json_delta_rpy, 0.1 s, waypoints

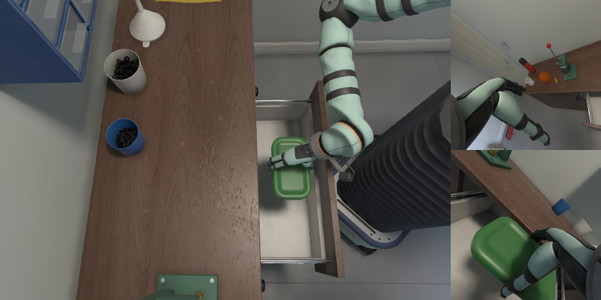R 385 -311 806, 3 5 -100, 70 -71 -1, 81, tips 13 -13 102, 18 93 101, 4 93 105. L 467 -27 1311, 0 0 -100, -100 0 0, 81, tips 13 10 103, 18 -89 104, 3 -90 105. Camera 637 -266 1590, -20 -25 -95, -71 70 -4

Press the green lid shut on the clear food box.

{"right": {"position": {"x": 4.5, "y": -3.5, "z": -83.8}, "rotation": {"roll": 0.4, "pitch": 0.1, "yaw": -1.9}, "grip": 0.97, "thumb": {"thumb_x": -0.2, "thumb_y": 34.0, "thumb_z": 2.0}, "index": {"index_x": -1.4, "index_y": -34.6, "index_z": 3.8}, "middle": {"middle_x": 0.9, "middle_y": -29.0, "middle_z": 0.0}}, "left": {"position": {"x": -0.5, "y": 0.6, "z": 0.3}, "rotation": {"roll": -0.2, "pitch": -0.1, "yaw": 0.0}}}
